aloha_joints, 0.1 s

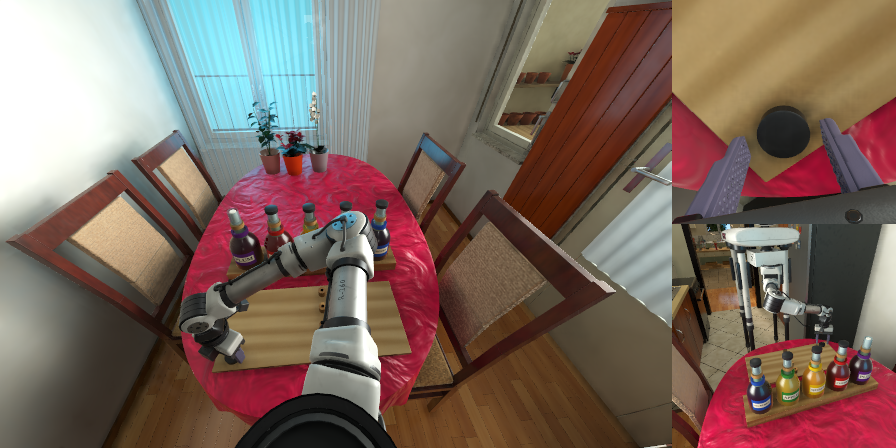R joints 24 92 -112 124 78 -71 134, 552 221 796, 1 0 -100, -53 -85 -1, 58. Torso joints 667. Base. Head -11 40. Camera 253 -17 1469, 75 -15 -64, -20 -98 0
[0.420, 1.600, -1.959, 2.163, 1.359, -1.235, 2.336, 0.53, 0.667, 0.000, 0.000, 0.000, -0.199, 0.698]

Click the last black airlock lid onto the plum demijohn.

[0.419, 1.580, -1.982, 2.152, 1.331, -1.226, 2.337, 0.53, 0.667, 0.000, 0.000, 0.000, -0.198, 0.698]
